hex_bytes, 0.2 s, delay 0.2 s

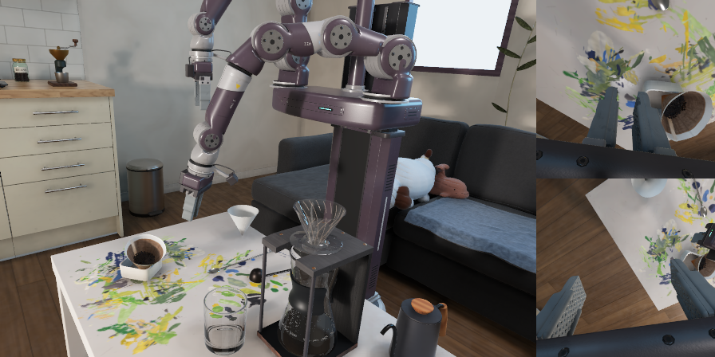R -195 139 1116, 0 100 0, 33 0 -95, 94. L -190 411 903, -22 98 2, -24 -3 -97, 20. Camera 1108, 2 31 95, 100 -5 0

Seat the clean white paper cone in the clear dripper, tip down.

80080080080080080000093A68C7F997387A787C8F
